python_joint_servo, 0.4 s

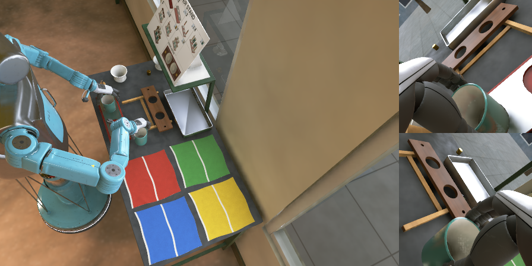R joints 73 36 -100 105 34 -53 65, 469 -92 134, 0 0 -100, 91 42 0, 62, tips 15 9 124, 21 85 126, 4 86 125. L joints 14 39 -48 124 4 -79 58, 374 172 96, 0 0 -100, -100 0 0, 91, tips 15 6 125, 22 -100 125, 4 -99 125. Torso joints 428. Base. Camera 312 -867 1500, 28 42 -86, 92 -39 10
right.servo_j([1.276, 0.634, -1.746, 1.840, 0.590, -0.926, 1.127])
right.gripper.move(0.062)
right.move_thumb(0.015, 0.009, 0.124)
right.move_index(0.021, 0.085, 0.126)
right.move_middle(0.004, 0.086, 0.125)
left.servo_j([0.250, 0.680, -0.836, 2.170, 0.065, -1.377, 1.012])
left.gripper.move(0.091)
left.move_thumb(0.015, 0.006, 0.125)
left.move_index(0.022, -0.100, 0.125)
left.move_middle(0.004, -0.099, 0.125)
torso.move(0.428)
base.move(0.000, 0.000, 0.000)

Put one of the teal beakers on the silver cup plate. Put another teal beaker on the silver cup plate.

right.servo_j([1.277, 0.634, -1.746, 1.841, 0.591, -0.927, 1.127])
right.gripper.move(0.047)
right.move_thumb(0.017, 0.034, 0.121)
right.move_index(0.020, 0.070, 0.125)
right.move_middle(0.004, 0.076, 0.124)
left.servo_j([0.275, 0.686, -0.814, 2.218, 0.104, -1.436, 0.996])
left.gripper.move(0.090)
left.move_index(0.021, -0.100, 0.126)
